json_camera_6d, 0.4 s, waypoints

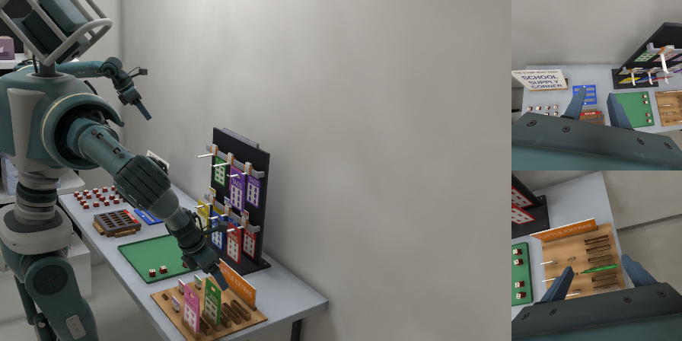R -111 282 1326, 34 74 58, 57 32 -75, 88. L -401 -205 1831, 48 74 47, 34 34 -88, 40. Base. Camera 866, 7 -94 -34
{"right": {"position": [-0.111, 0.282, 1.326], "rotation": [0.745, -0.587, 0.317, 0.573, 0.320, -0.754], "gripper": 0.088}, "left": {"position": [-0.401, -0.205, 1.831], "rotation": [0.807, -0.584, 0.086, 0.338, 0.336, -0.879], "gripper": 0.040}, "base": [0.000, 0.000, 0.000]}

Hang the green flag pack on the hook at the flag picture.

{"right": {"position": [-0.114, 0.318, 1.338], "rotation": [0.744, -0.588, 0.318, 0.574, 0.318, -0.755], "gripper": 0.088}, "left": {"position": [-0.401, -0.204, 1.831], "rotation": [0.807, -0.584, 0.086, 0.337, 0.336, -0.879], "gripper": 0.040}, "base": [0.000, 0.000, 0.000]}
